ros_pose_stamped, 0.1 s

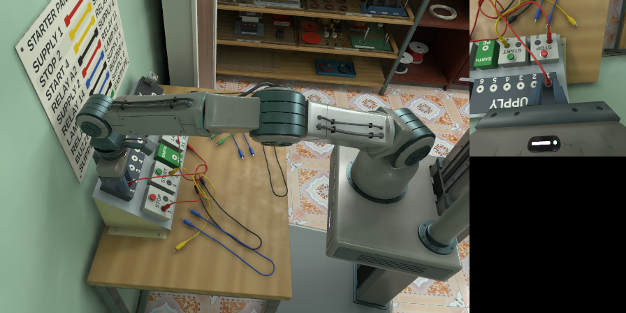R 693 195 956, -5 -1 -100, -14 99 0, 21. Base. Camera 365 653 1692, 9 -63 -77, -98 -20 6
pose: {position: {x: 0.6927, y: 0.1945, z: 0.9558}, orientation: {x: 0.070, y: -0.997, z: 0.003, w: 0.028}}
gripper: {position: 0.0212}
base: {forward: 0.0000, left: 0.0000, turn_left: 0.000}

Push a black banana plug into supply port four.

pose: {position: {x: 0.6922, y: 0.1948, z: 0.9630}, orientation: {x: 0.070, y: -0.997, z: 0.003, w: 0.027}}
